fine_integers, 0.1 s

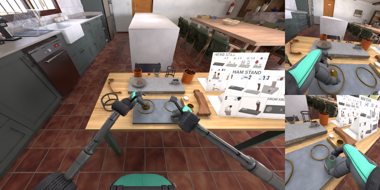R 464 -205 800, 38 25 -89, 56 -83 1, 34, tips 15 20 124, 23 69 126, 6 70 125, -10 43 56, -22 42 51. L 550 -21 835, 25 -69 -69, -97 -24 -10, 46, tips 15 -5 125, 15 -88 125, 6 -44 74, -10 -40 66, -21 -39 60. Base. Head 0 38. Camera 143 0 1292, 70 0 -71, 0 -100 0
46441,-20515,80039,-28040,-8665,-6789,3424,1501,2020,12442,2345,6922,12574,646,6965,12543,-1042,4340,5559,-2200,4163,5074,54981,-2095,83471,19807,-16208,9479,4602,1486,-498,12453,1523,-8840,12527,627,-4360,7384,-1005,-3970,6635,-2144,-3914,5978,0,0,0,-12,6634

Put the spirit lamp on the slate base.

46346,-20524,79450,-28038,-8656,-6786,1957,1632,3896,12062,2296,6003,12347,610,6164,12314,-1065,4372,5535,-2128,4078,5132,54994,-2097,83498,19807,-16208,9480,4614,1416,-436,12451,1476,-8834,12525,628,-4361,7395,-1007,-3974,6651,-2102,-3922,5906,23,11,-3,-17,6630
